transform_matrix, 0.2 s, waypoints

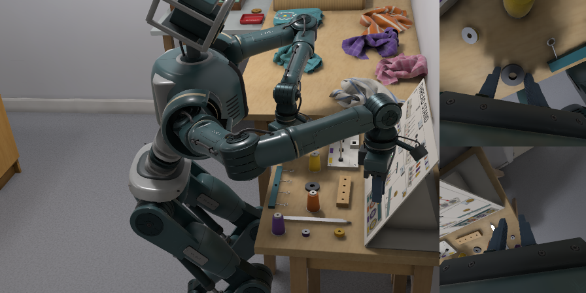R 478 -419 203, 1 0 -100, -33 -94 -1, 22. L 276 55 15, 0 0 -100, -77 -64 1, 44. Base. Camera 290 -1539 1021, -12 85 -52, 99 8 -9
right matrix: 0.944 -0.330 0.006 0.478 -0.330 -0.944 0.004 -0.419 0.005 -0.005 -1.000 0.203; gripper: 0.022
left matrix: 0.642 -0.767 -0.005 0.276 -0.767 -0.642 -0.004 0.055 0.000 0.006 -1.000 0.015; gripper: 0.044
base: 0.000 0.000 0.000

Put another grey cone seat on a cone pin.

left matrix: 0.642 -0.766 -0.003 0.276 -0.766 -0.642 -0.003 0.054 0.000 0.004 -1.000 0.013; gripper: 0.035
